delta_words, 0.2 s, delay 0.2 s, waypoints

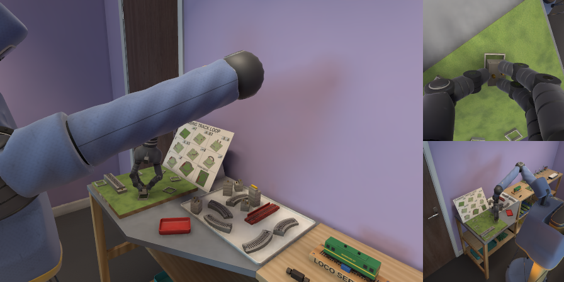R -268 490 960, -15 99 -1, -99 -15 -7, 10, tips 0 -17 176, 15 16 178, -15 16 178. Camera 566, 1 29 96, 100 -2 0

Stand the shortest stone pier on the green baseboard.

R left 1 down 2 tipaway 1 close 10t500530484i500476489m500474488
